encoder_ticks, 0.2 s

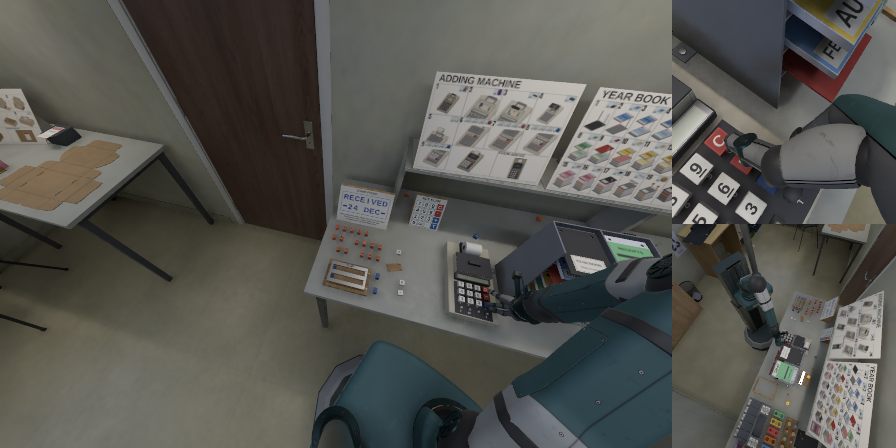R joints 12 42 122 1 59, 502 -57 61, 2 52 -85, 41 -78 -47, 0, tips 64 45 113, 20 43 119, 5 37 105. Torso joints 708. Base. Camera -3 218 850, 46 36 -81, 62 -79 0
2185,2522,3441,2055,2715,0,64,45,113,20,43,119,5,37,105,708,0,0,2048

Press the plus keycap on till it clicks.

2184,2534,3437,2047,2717,0,65,45,113,21,49,122,5,38,105,707,0,0,2048
